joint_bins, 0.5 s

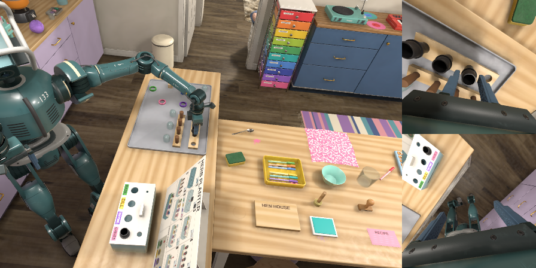R joints 140 39 -109 102 -50 97 -121, 383 -165 378, 0 0 -100, 0 -100 0, 110. L joints 97 77 -113 69 -82 75 43, 421 591 67, 0 -1 -100, 79 -61 0, 42. Torso joints 413. Base. Camera 1055 -180 1084, -42 55 -72, 74 66 7

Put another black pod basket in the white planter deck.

128 128 128 128 128 128 128 255 129 128 129 128 127 129 129 61 128 128 128 128
